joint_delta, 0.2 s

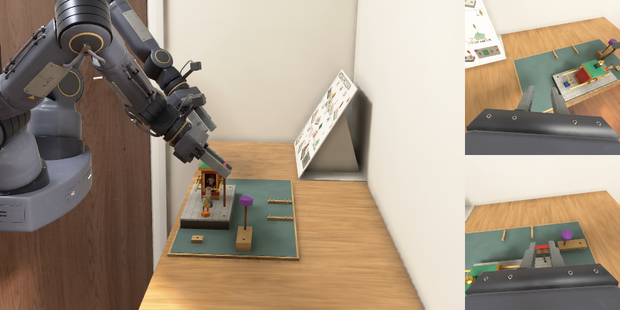R joints 15 46 40 122 51 -57 115, 533 -104 141, 77 -1 -63, -2 -100 -1, 25. L joints 48 18 40 130 22 -2 113, 462 216 165, 63 -30 -71, -42 -91 0, 34. Torso joints 522. Base. Camera 627 -1510 550, -5 96 -26, 100 6 1

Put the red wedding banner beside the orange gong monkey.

R503523489501469491518495 L501500501500500500500500 B500500500
